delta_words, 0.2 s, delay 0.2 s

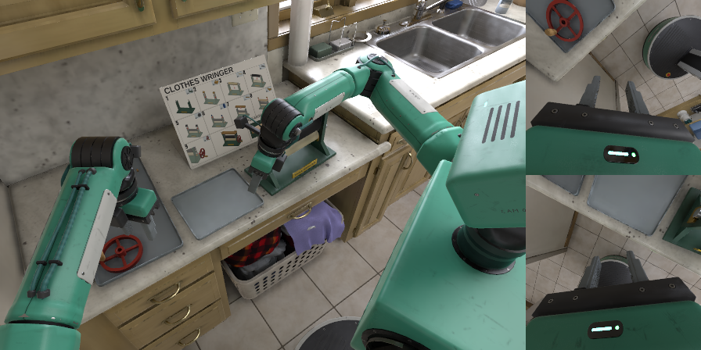R -20 634 569, -29 96 -1, 33 11 94, 44. L -258 572 377, 1 100 -1, 97 -1 -24, 44. Base. Camera 856, 0 73 68, 100 0 0

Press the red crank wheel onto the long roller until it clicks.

R left 96 down 35 near 23 tipaway 2 ccw 6 tipleft 8 L right 0 B500500500
